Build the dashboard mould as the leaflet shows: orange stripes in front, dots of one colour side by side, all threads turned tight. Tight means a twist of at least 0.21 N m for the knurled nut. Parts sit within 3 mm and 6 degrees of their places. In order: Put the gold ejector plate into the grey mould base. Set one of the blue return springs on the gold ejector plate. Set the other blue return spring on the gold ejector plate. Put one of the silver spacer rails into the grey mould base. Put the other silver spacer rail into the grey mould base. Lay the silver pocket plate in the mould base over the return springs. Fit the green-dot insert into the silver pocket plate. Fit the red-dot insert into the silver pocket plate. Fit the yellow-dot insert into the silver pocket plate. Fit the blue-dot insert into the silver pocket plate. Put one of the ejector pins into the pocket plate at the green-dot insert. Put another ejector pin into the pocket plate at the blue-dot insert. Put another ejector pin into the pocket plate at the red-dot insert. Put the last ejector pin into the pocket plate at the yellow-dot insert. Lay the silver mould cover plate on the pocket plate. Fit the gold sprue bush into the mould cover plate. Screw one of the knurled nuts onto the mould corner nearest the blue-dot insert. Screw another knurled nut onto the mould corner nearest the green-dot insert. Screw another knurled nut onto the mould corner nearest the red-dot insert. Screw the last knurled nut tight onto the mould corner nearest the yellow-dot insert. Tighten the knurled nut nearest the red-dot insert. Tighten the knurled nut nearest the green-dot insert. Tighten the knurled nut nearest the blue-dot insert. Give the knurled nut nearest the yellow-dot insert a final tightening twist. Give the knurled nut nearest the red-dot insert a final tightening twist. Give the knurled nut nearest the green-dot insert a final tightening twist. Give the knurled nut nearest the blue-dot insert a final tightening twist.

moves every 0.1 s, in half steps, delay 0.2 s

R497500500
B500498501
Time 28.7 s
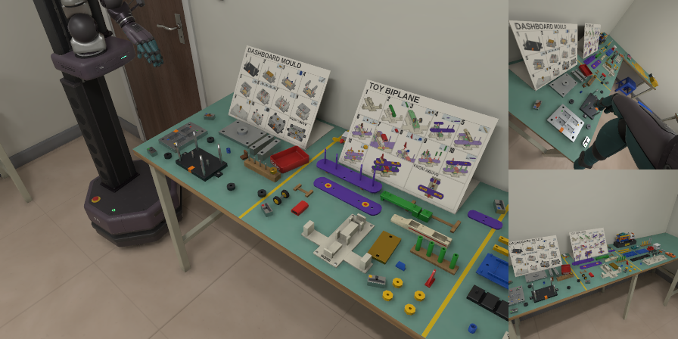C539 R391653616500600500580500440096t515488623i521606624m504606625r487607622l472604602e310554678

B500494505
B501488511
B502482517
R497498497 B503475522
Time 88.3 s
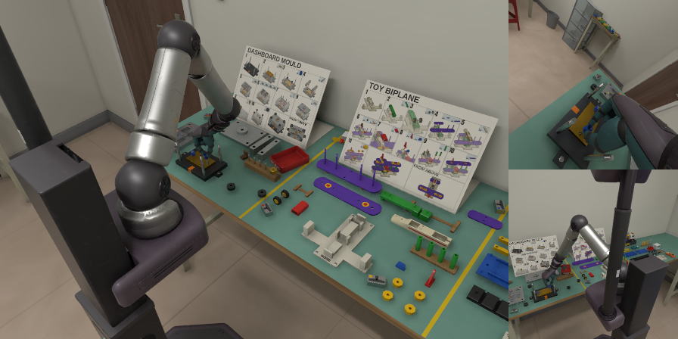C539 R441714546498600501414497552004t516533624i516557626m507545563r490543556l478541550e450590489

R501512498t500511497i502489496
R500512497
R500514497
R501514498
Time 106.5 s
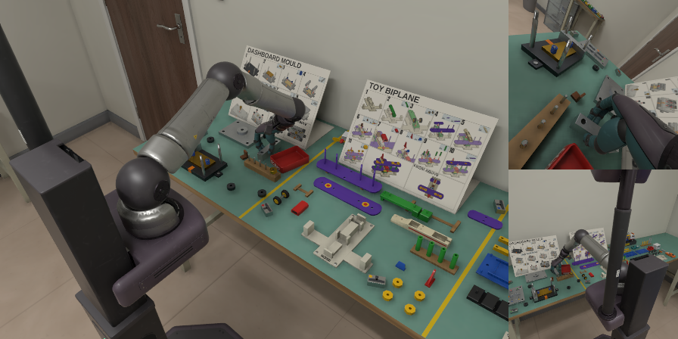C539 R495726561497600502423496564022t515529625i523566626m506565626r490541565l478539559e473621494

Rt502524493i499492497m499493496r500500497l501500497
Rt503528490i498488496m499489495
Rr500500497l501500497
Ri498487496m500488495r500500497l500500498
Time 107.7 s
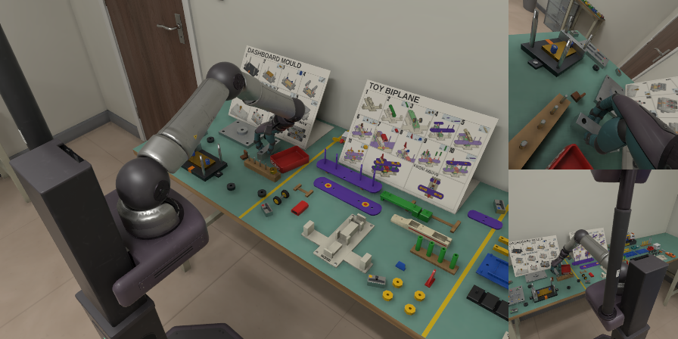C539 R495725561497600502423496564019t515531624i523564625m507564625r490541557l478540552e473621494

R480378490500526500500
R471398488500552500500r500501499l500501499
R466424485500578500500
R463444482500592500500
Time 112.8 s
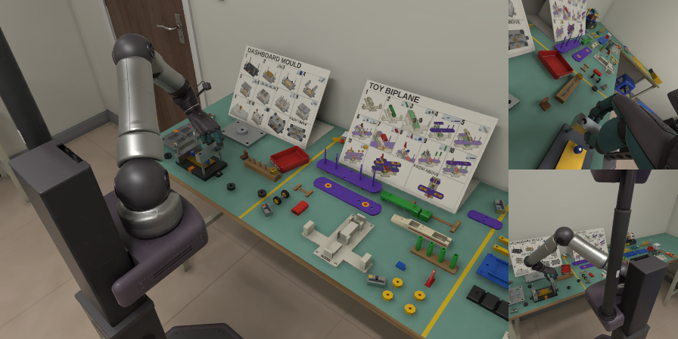C539 R450706546502600497574496433019t515531624i523564625m507564625r490543556l478542551e419599497

R500576497
R500562497500500500500
R500542497t504524491m499487494r500501500
R500532497
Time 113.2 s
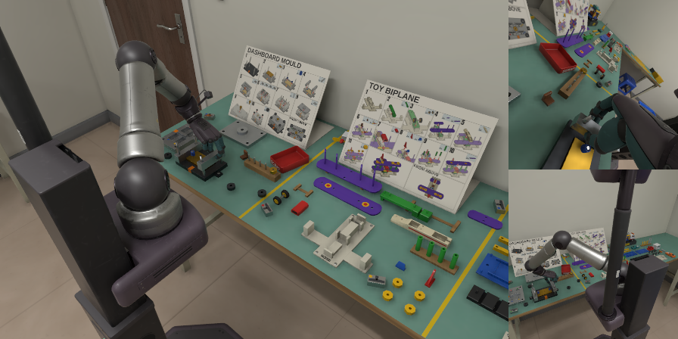C539 R450716546502600496574496433019t515531624i523565625m507564625r490543556l478542551e418605500

hold
hold
hold
R500498497t503519494i499490497m499491496
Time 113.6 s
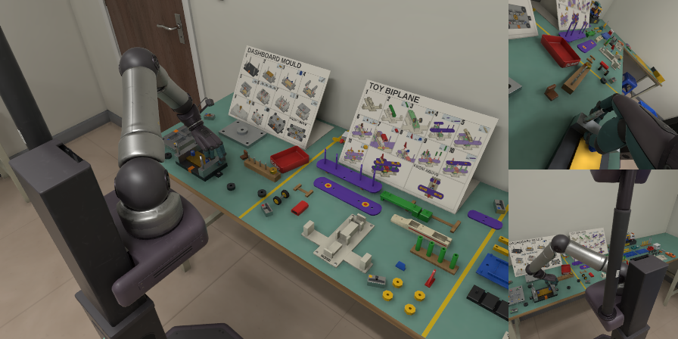C539 R450722546502600496574496433019t515531624i523564625m507564625r490543556l478542551e418610502

R500500497t501506498i500496499m500497499
Rt500499500i500501500m500501500
R500494497
R501460498t500498500i500503500m500502500
R501420498t500496500i500504500m500504500
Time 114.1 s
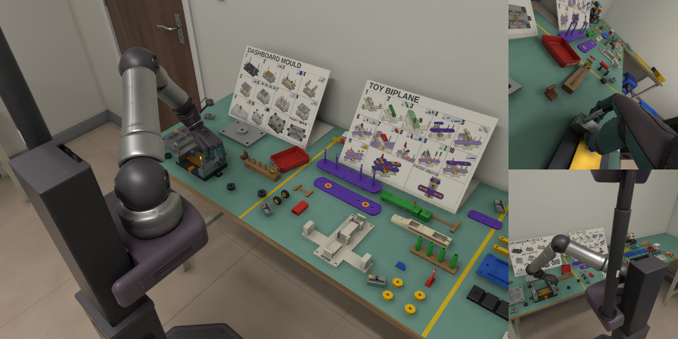C539 R450722546502600496574496433022t515529624i523566626m507566625r490543556l478542551e418610502

R500380497t500483500i500515500m500517500r500498503l501498503
R494366491t500473500i500525500m500526500r500499503l501497504e504416455
R482388477r500498506l500499504e499422454
R472424464r500499504l500499502
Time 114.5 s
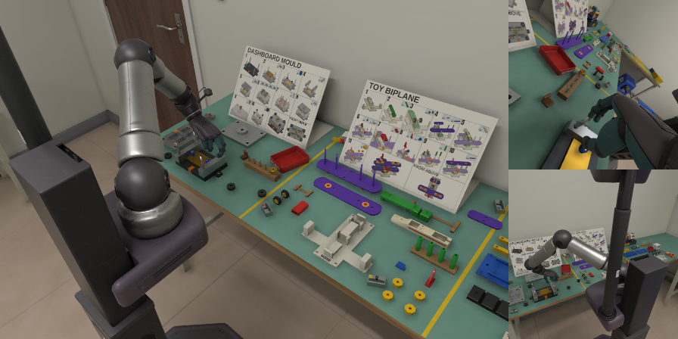C539 R450709546502600496574496433044t515519625i523577626m507577626r490542558l478541552e418603499

R474462468l500500502
Rr500500502
Rr500500502l501500502
Rr500500502
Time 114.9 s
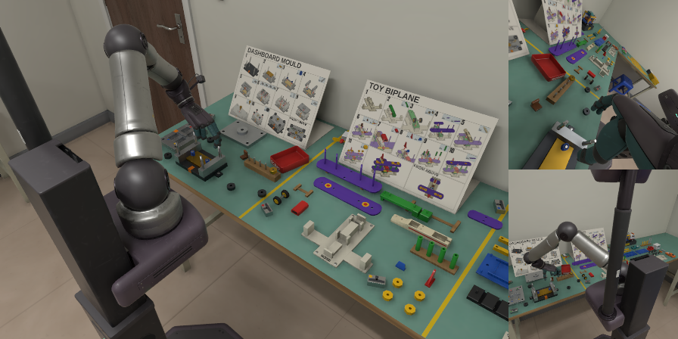C539 R446697541502600496574496433078t515501624i523593626m507593625r490541562l478540556e417591491

Rr500500502l500500502
Rr500500502l500500502
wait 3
R501498496
hold
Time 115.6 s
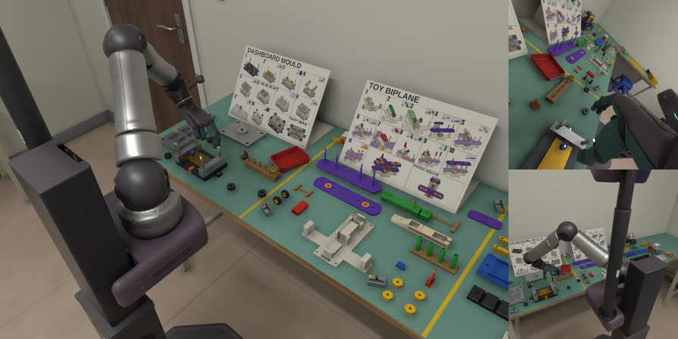C539 R446697541502600496574496433078t515500624i523593626m507593625r490541566l478539559e417591491

Rr500499500
R500498497
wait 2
Ri500501500m500499500
Rt500497500i498504500m499488499
Rt500492500i495509500m498462481
Rt500489499i493510498m499456462
Rt500491499i494507498m501468458
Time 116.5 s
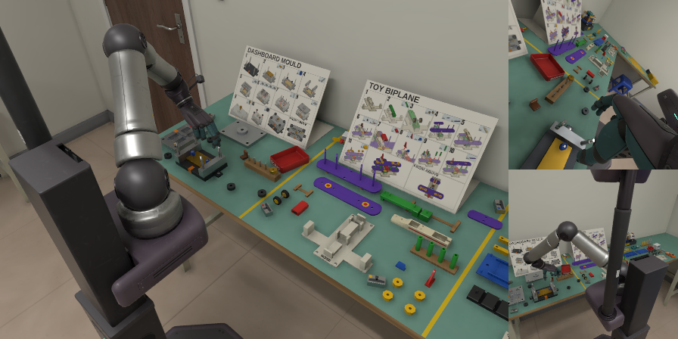C539 R446697541502600496574496433077t515498624i522596626m506585624r490540566l478539559e417590491

hold
hold
Rm500499494
Rm500500495
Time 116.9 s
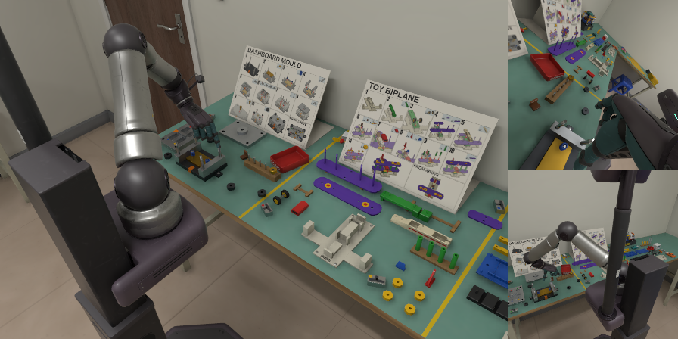C539 R446697541502600496574496433072t515488623i515605624m506544580r490540566l478539559e417590491

R490500513500490500500t500515502i500489502
R473502542500474500500t500516502
R452506577501452498500i500487499
R435508604501432498500i499489492
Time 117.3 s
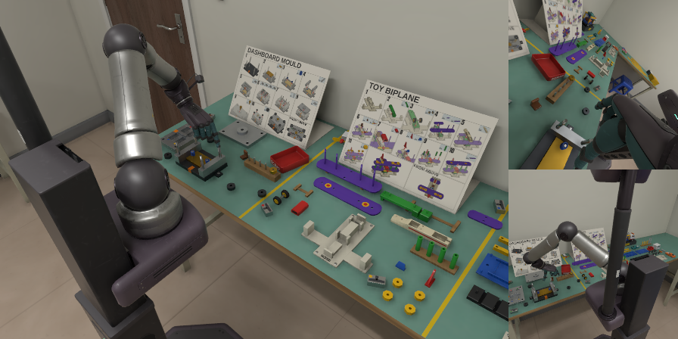C539 R445697542502600496576496435062t515495624i515598626m506544575r490540566l478539559e417591491

R425510616501418498500i500489486
R425510616500412500500t500499497i501489484
R428510613502408501500t501504493i502490490
R432508611503408500500t501510486i502490496
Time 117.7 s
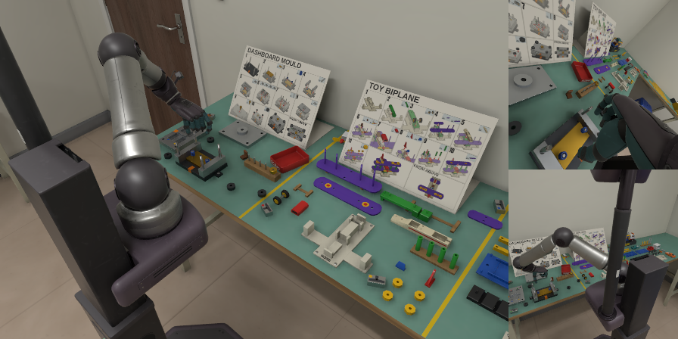C539 R435698559504600497595495469044t515504625i515582615m506544575r490540566l478539559e411596494

R429512612503408500500t501511484i501493499
R429520614503406500500t500510488i500495500
R430538613503408500500t500509494i500496500
R435560606504410501500t500508498i500497500
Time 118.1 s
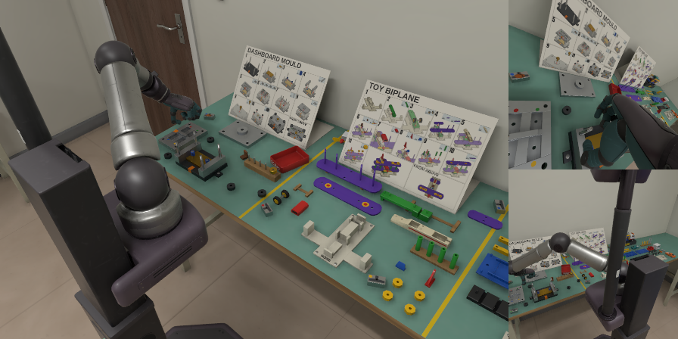C539 R423700579505600500598495520027t517516610i517570608m506544575r490540566l478539559e407602496

R445576586503424502500t500503500
R463586560502442501500t500501500e516572529
R479574532502464501500t501503500
R493546512t501504500
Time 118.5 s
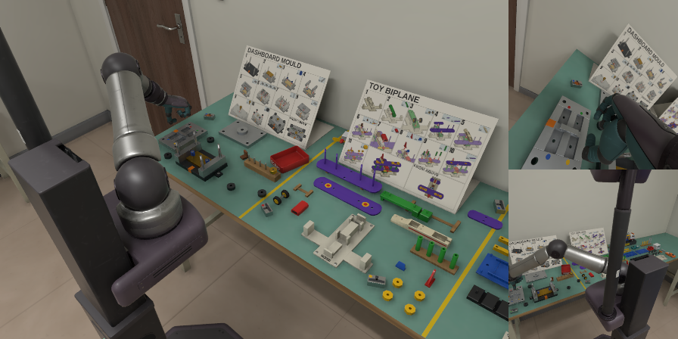C539 R413710596504600502577495564017t516524607i517567608m506543574r490540566l478539559e406612500

R498518503t501502499i501496499m500500499
Rt500501500i500499500m501500500
Rt500504498i501495498m500500499r500500499l500500499
Rt500501500i500501500m500500501r500501500l501500500
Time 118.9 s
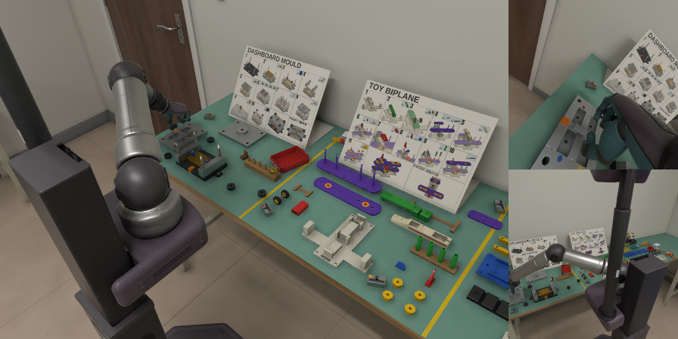C539 R411718599504600503569495572013t517527606i518565607m506543574r490540566l478539559e408619503

hold
Ri499503501r500500501l500500501
hold
hold
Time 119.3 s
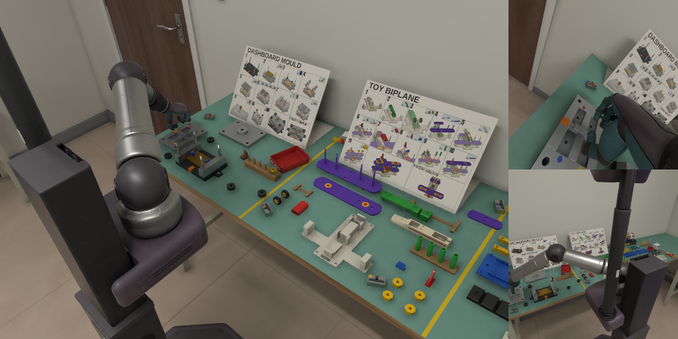C539 R411718599504600503569495572012t517528606i518566607m506543575r490540566l479539559e408619503

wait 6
R501518498
R503538500
R503552500
R501550498t500504500i500495500
R500540497
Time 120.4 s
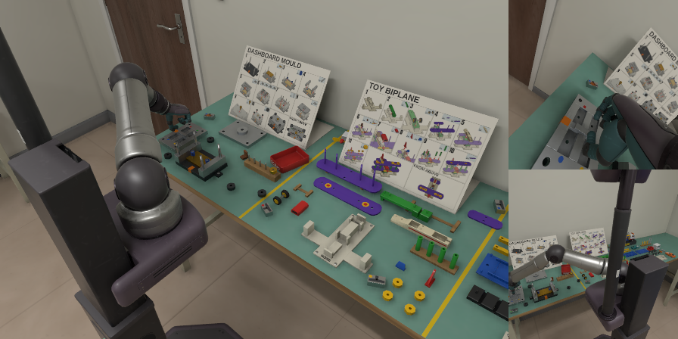C539 R411721599504600503569495572012t517528606i517567608m506543575r490540566l478539560e408621503

R501530496t500504500i500495500
Ri500495500
Rt500502500i500495500
Rt500502500i501495500
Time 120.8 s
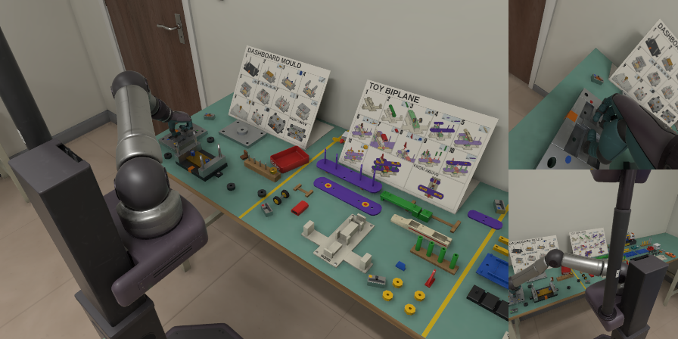C539 R411729600504600503569495572007t517531606i518562608m506543575r490540566l478539560e407627505

R500498497t500497500i500495500
Rt500499500i500499500
Rt501508497i501493496m500500498r500500498l501500499
Rt502516492i503486490m500500497r500500497l501500497
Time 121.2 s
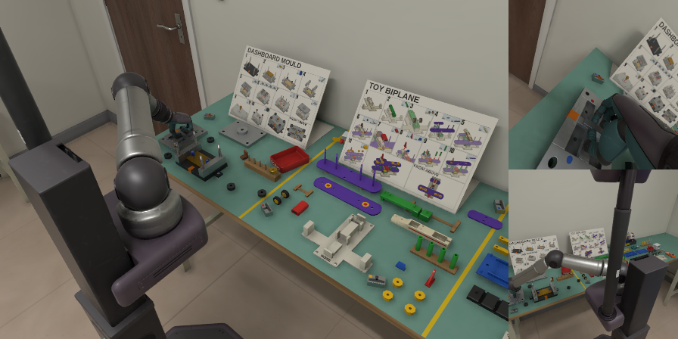C539 R411729600504600503569495572004t517531606i518557609m506543575r490540566l478539560e407628505

R500498497t503520488i504482486m500500497r500500497
Rm500500497r500500497l500500497
Rt502521488i504480486m500500497r500500497
Rm500500497r500500497l500500498
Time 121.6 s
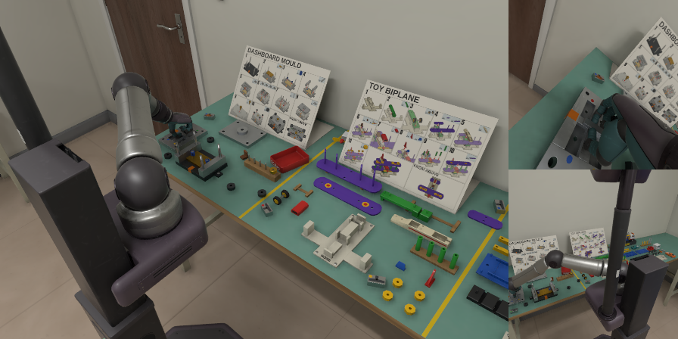C539 R411729599504600503569495572001t518534606i519557608m506543572r490540563l479539557e407628505

Rm500500497r500500497l501501498
hold
Rm500500497r500501497l500501498
R500482497
R500452497m500500497l500500498
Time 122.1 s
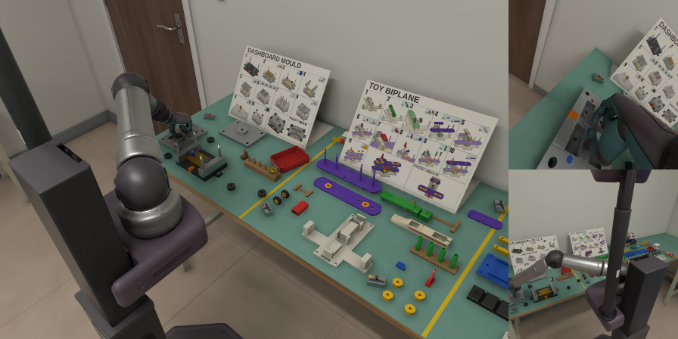C539 R411729599504600503569495572001t517534606i519557608m506543567r490540559l479540554e407628505

R501418496
R504384491t503521486i505480484m500501498r499501499l500501499
R511372478503488500500
R519376462500464500500
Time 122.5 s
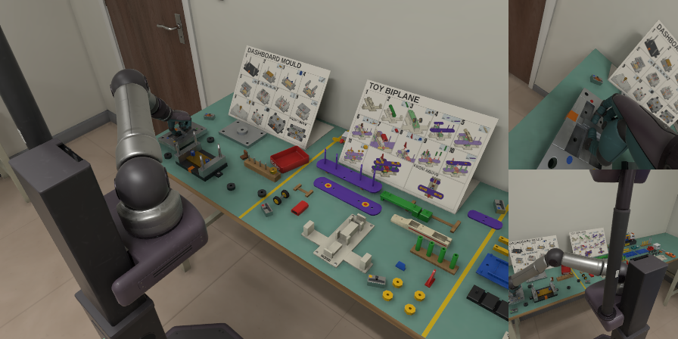C539 R411725599504600503569495572001t517534607i519556609m506544564r491541557l479541552e407623504

R529392444500440500500r500502499e556360449
R536414425500420500500e579364442
R542438411500408500500
R543458400499402502500
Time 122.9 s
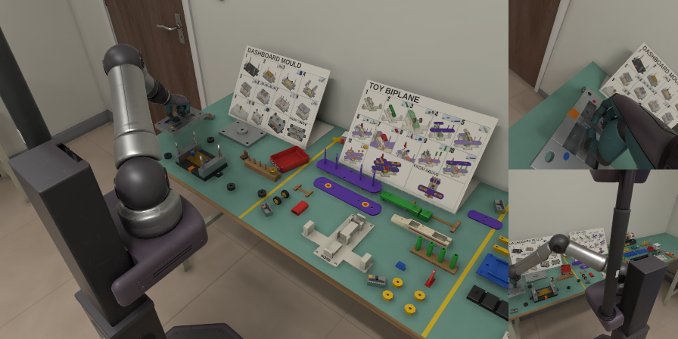C539 R414705595503600504557495582002t518534607i518556609m506544563r490542556l478542551e411602497

R540474403499404502500
R536486415499414502500e692474461
R530490427502426501500e712510464
R528492433502432501500e728546456
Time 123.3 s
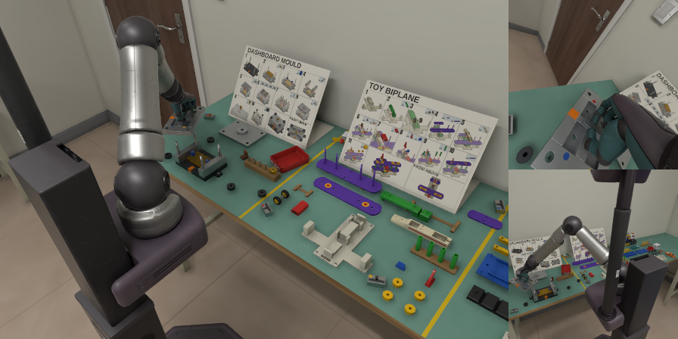C539 R421698580501600504507496600002t518534607i518556609m506544563r490543556l478542551e431585488

R532494431500432503500e745584444
R536492429500430503500e743622430
R538496426502430504500e722650421
R538504426502432504500e682660421
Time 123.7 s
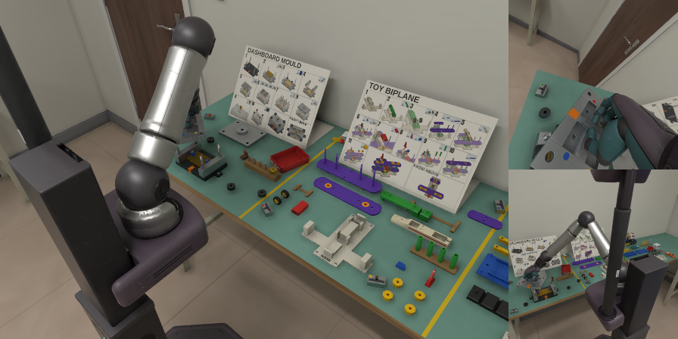C539 R426699568500600504465497594002t518534607i518556609m506544563r490543556l478542551e465588481

R532508437502442504500
R520506460
R507498480500482503500
R499496494
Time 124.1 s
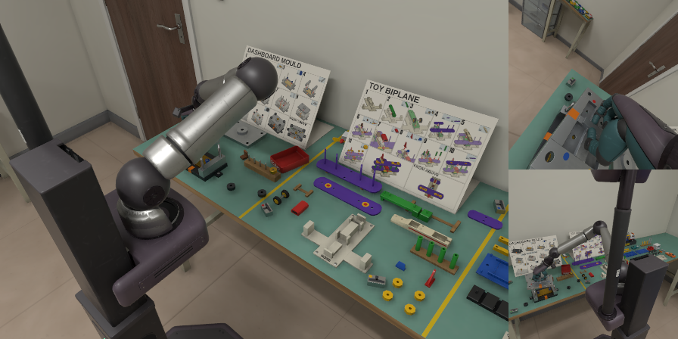C539 R433701555498600504432496574002t518534607i518556609m506544563r490543556l478542551e497611468

hold
hold
hold
hold
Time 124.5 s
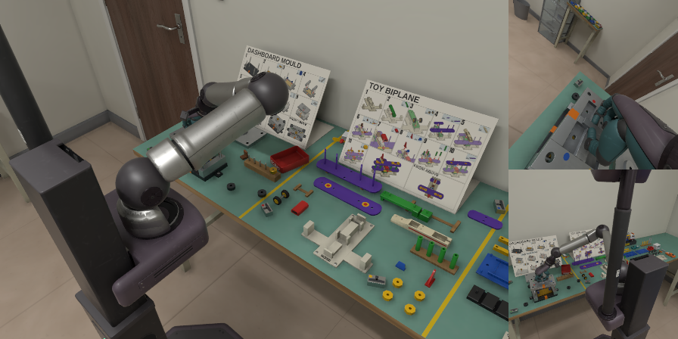C539 R433701553497600504427495568002t518534607i518556609m506544563r490543556l478542551e501617466

R500496497500498500500
R502500497500490500500
R502504497500486500500
R502508497500486500500
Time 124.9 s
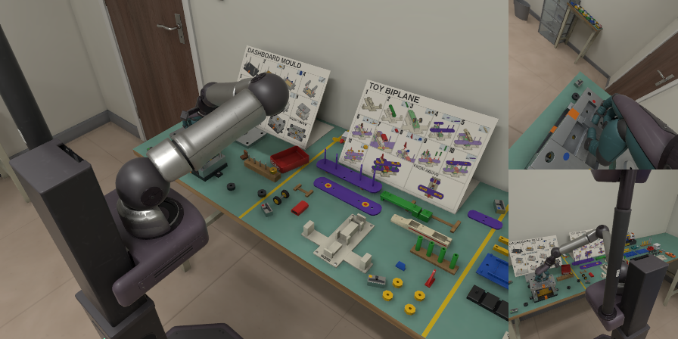C539 R433702553497600503426495567002t518534607i518556609m506544563r490543556l478542551e501617466

R501508498
R500508497
R500508497
R500508497
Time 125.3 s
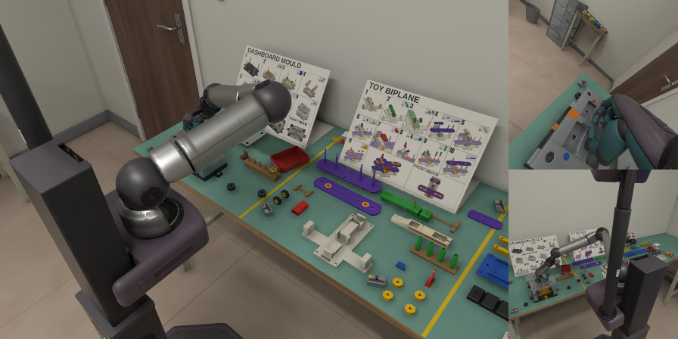C539 R434704554497600503422495562002t518534607i518556609m506544563r490543556l478542551e502622467

R500508497
R500508497
R500508497
R500508497
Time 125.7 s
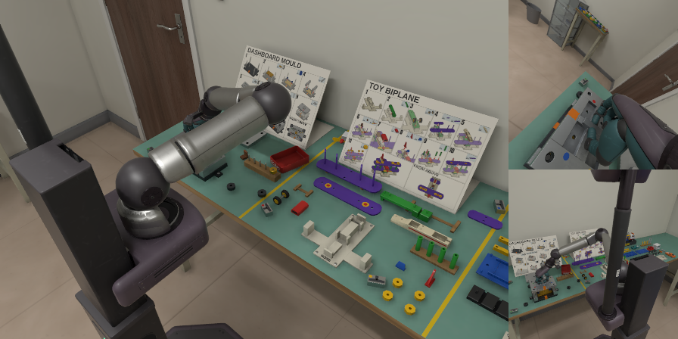C539 R434706554497600503422496562002t518534607i518556609m506544563r490543556l478542551e502623467

R500510497
R501510496
R500510497t501521485i505480484m500501500
R500508497
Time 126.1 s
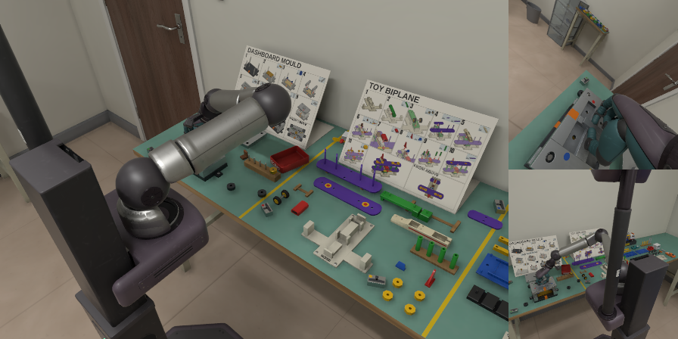C539 R434709553497600503422496562002t518534607i518556609m506544563r490543556l478542551e502625468

R500506497
R500508497
R500508497
R500510497
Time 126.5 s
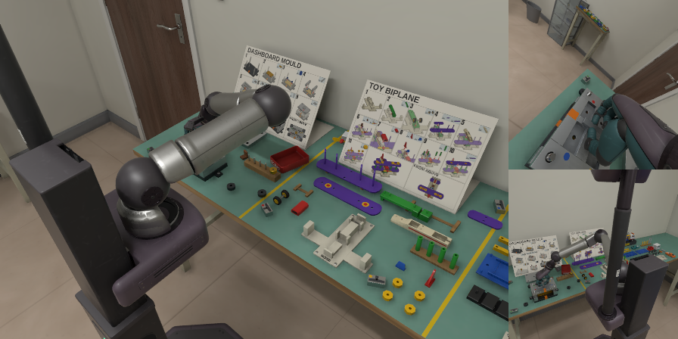C539 R434711553497600503422496562002t518534607i518556609m506545563r490543556l478542551e502626468

R500510497
R500510497
R500508497
R500508497
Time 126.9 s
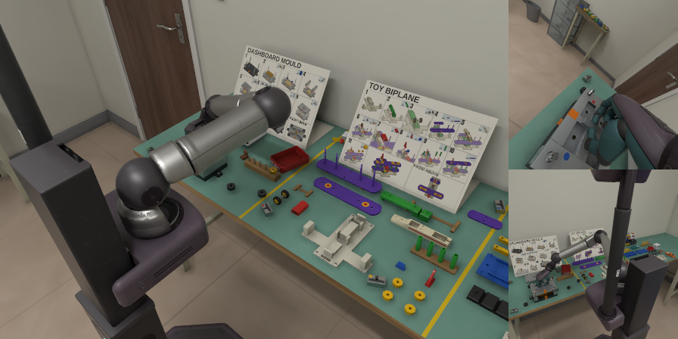C539 R434714553497600503422496562002t518534607i518556609m506545563r490543556l478542551e502627469

R500508497
R500508497
R500508497
R500504497
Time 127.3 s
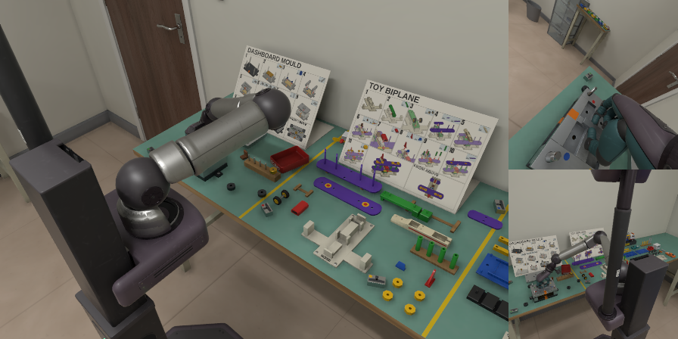C539 R434716553497600503422496562002t518534607i518556609m506545563r490543556l478542551e502629469

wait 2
R500502497t500514491i503486490
Rt500504498i501496498
R500504497t500498500i500501500
R500498497t500499500
R500474497t500497500i499503500
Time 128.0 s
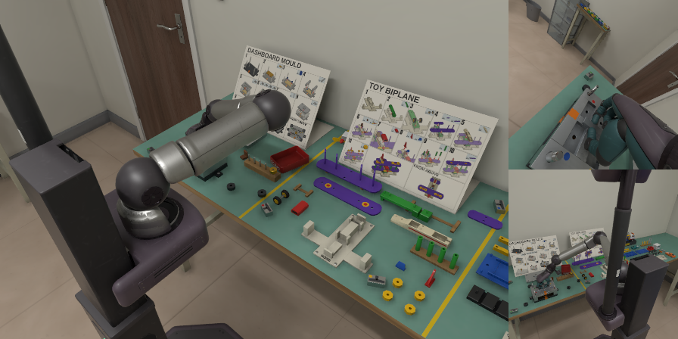C539 R434718553497600503422495562002t518534607i519556609m506545563r490543556l478542551e502630470

R501442498t500494500i499508500m500500501r500499501l500500501e502470487
R505410504t498484500i497519498m500499505r500497503l501498503e503460482
R510394510t497480508i497526509m500498507r500497504l500499503e503456480
R518404519t497480513i498519512m500498508r500499506l500498505e502466484
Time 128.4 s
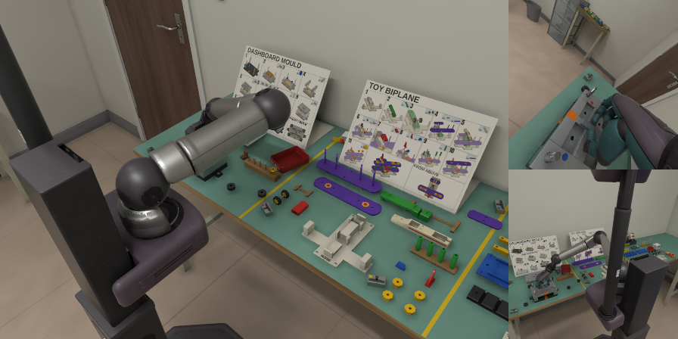C539 R434715554497600503422496562008t518530607i518560609m506545563r490543556l478542551e502628469

R525426526i499510510m500500506r500500504e499484494
R520458523t497495506i500504504r500499503l500500503
Rr500500502l501500502
Rt500500501m500500501r500500502
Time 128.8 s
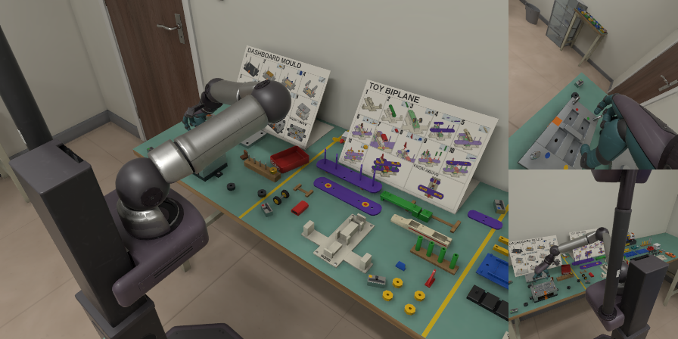C539 R436699556497600503422496562043t515507619i515586620m506543572r490540562l478539557e502622467

R500496497t502500500r500500502
Rr500500502l500500501
hold
hold
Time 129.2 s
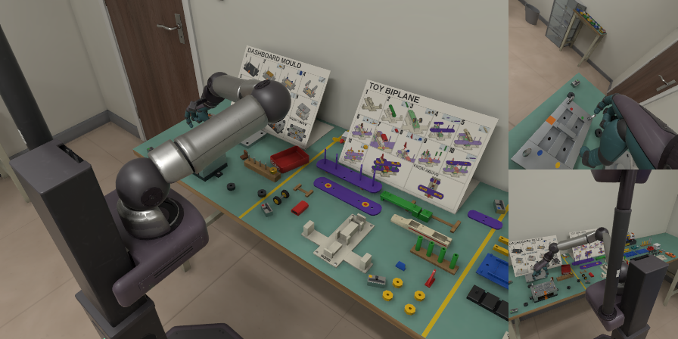C539 R438697558497600503422495562045t514506621i515588622m506544574r490540565l479539559e502622467

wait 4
Rt500499500i500501501m500500501
Rt500495502i502505503m499501512
Rt500489503i505511503m498512533
Rt500486502i506514501m499541546
Rt502487500i506508501m501555535
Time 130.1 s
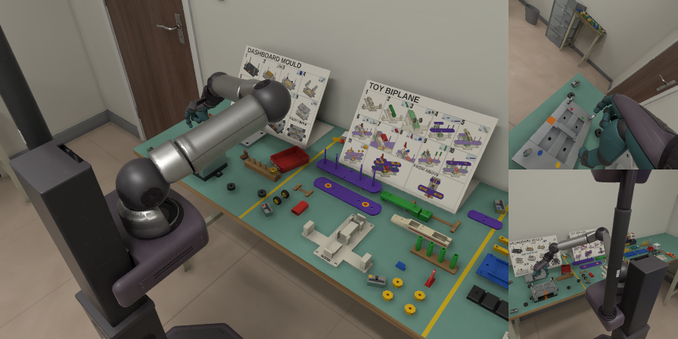C539 R437697558497600503422496562051t515503622i516592624m506544582r490540566l478539559e502622467

Rt500493500i504506500m502548516
Rm501526503
Rt499499500m500510500
hold
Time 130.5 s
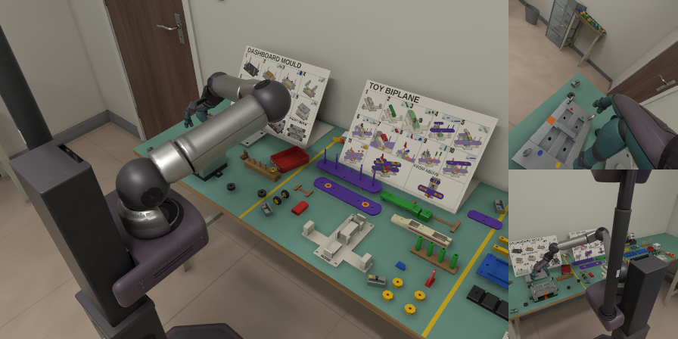C539 R437697558497600503422496562096t516488623i523605625m506601626r490540566l478539559e502622467

hold
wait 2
R463500510501528498500t500517502i501488501m500488500
R429502522501552498500
R412500524500564500500t500514501i500489500m500489500
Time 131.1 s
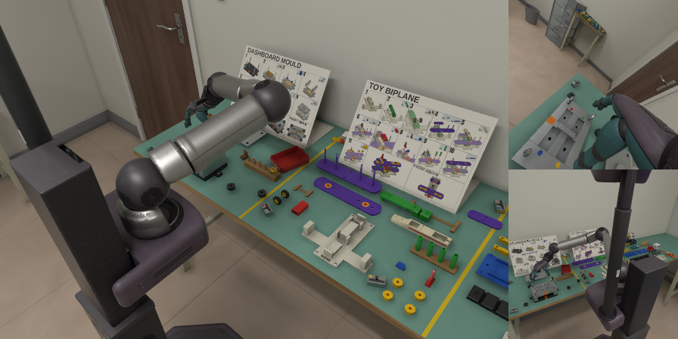C539 R437697558497600503422496562096t515487623i523604625m506606626r490540566l478539559e502622467

R424498521500558500500t500509499i500491499m500489499
R440496517500552500500t500510500i500490500m500489500
R446498515500550500500t500512500i500489500m500488500
R450496513502548501500t500511500i500488500m500488500
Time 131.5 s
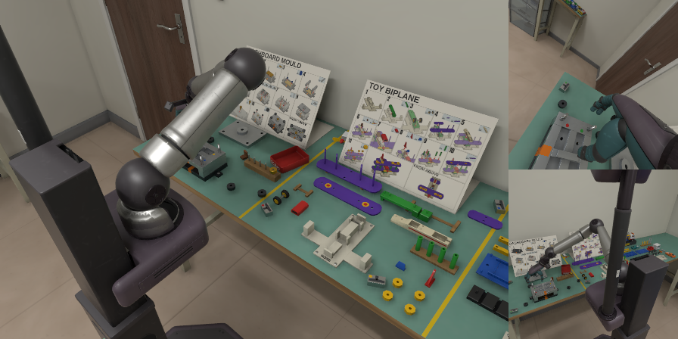C539 R426698562498600503444497583069t515506625i524589626m506591625r490540566l478539559e485601475

R453494512503546500500t500505500i500493500
R458492513503544500500t500510498i500495499m500494499r500500499l501500499
R459492514501544498500t500503500i500497500m500496500r500501500l501500500
R459494514501546498500t500505499i500495499m500497499
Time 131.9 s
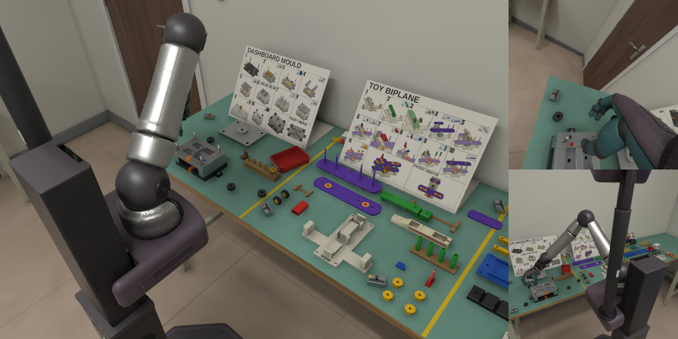C539 R417698565499600503468497595042t515519625i524575626m506576625r490540566l478539559e451582482

R452498517501552498500t501518496i499488498m500490498r500500498l500500498
R441500518501560498500t500507499i500496500m500497500r500500499l500499500
R432502521501568498500t499494501i500504501m500502501r500500501l500500501e326542479
R419510524500578497500e338564483
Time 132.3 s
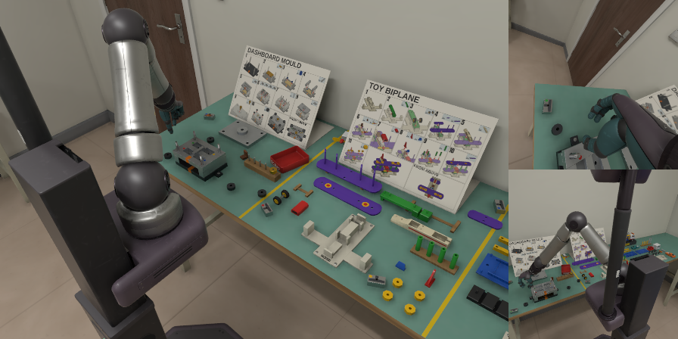C539 R410698567499600504495496600027t516528623i523568624m506570624r490541566l479539559e419579481

R410522527500590497500e353588492
R403546530500598497500i500501500e366620509
R402570527501598498500e392642527
R425592516501576498500e424642535
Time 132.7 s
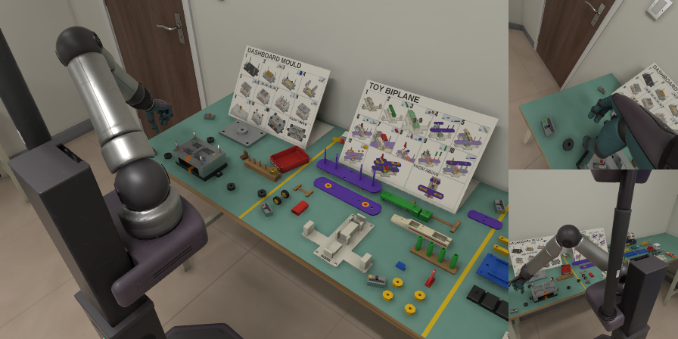C539 R397699572501600503537497593034t514523624i523572625m506572625r490540566l479539560e392588479

R451596508500550500500e455622534
R479572502
R491538498
R500512497500502500500
